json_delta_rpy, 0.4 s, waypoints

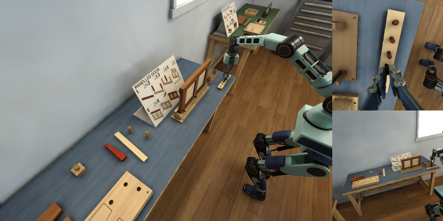R 623 -191 62, -7 16 -99, -91 -42 0, 9. Base. Camera 426 953 835, 37 -56 -74, -83 -56 1

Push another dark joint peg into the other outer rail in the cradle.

{"arm": {"position": {"x": 16.8, "y": 20.5, "z": 31.7}, "rotation": {"roll": -7.0, "pitch": -7.2, "yaw": 6.0}, "grip": 0.05}, "base": {"forward": -0.2, "left": 0.0, "turn_left": 0.0}}
